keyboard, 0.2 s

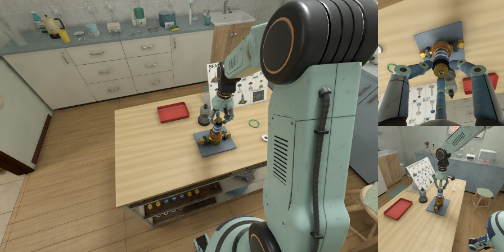R 143 562 500, 0 100 0, -89 0 46, 39, tips 0 -27 147, 24 13 146, -24 14 147. Base. Camera 1553, 0 77 63, 100 0 0

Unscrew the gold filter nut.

> e25 x1
